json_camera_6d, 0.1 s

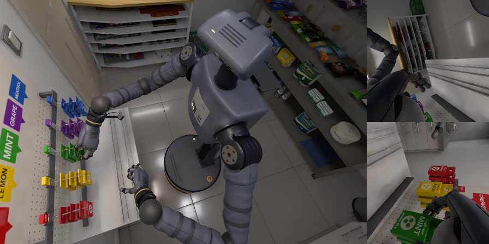R -430 117 709, -75 48 45, 30 86 -42, 48, tips 15 13 124, 24 76 125, 7 76 125, -10 43 56, -22 42 51. L -233 242 697, -85 12 51, -28 72 -63, 72, tips 15 -3 124, 24 -90 125, 7 -90 125, -10 -41 66, -21 -39 59. Base. Camera 948, 9 -47 -88
{"right": {"position": [-0.430, 0.117, 0.709], "rotation": [0.592, 0.177, 0.786, 0.301, 0.857, -0.419], "gripper": 0.048, "thumb": [0.015, 0.013, 0.124], "index": [0.024, 0.076, 0.125], "middle": [0.007, 0.076, 0.125], "ring": [-0.010, 0.043, 0.056], "little": [-0.022, 0.042, 0.051]}, "left": {"position": [-0.233, 0.242, 0.697], "rotation": [0.442, 0.682, 0.582, -0.279, 0.721, -0.634], "gripper": 0.072, "thumb": [0.015, -0.003, 0.124], "index": [0.024, -0.090, 0.125], "middle": [0.007, -0.090, 0.125], "ring": [-0.010, -0.041, 0.066], "little": [-0.021, -0.039, 0.059]}, "base": [0.000, 0.000, 0.000]}

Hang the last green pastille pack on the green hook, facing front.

{"right": {"position": [-0.431, 0.117, 0.710], "rotation": [0.592, 0.176, 0.787, 0.300, 0.857, -0.418], "gripper": 0.034, "thumb": [0.015, 0.014, 0.124], "index": [0.024, 0.075, 0.125], "middle": [0.007, 0.076, 0.125], "ring": [-0.010, 0.043, 0.056], "little": [-0.021, 0.041, 0.051]}, "left": {"position": [-0.233, 0.242, 0.697], "rotation": [0.442, 0.682, 0.582, -0.279, 0.721, -0.634], "gripper": 0.071, "thumb": [0.016, -0.003, 0.124], "index": [0.024, -0.090, 0.125], "middle": [0.007, -0.090, 0.125], "ring": [-0.010, -0.041, 0.066], "little": [-0.021, -0.039, 0.059]}, "base": [0.000, 0.000, 0.000]}
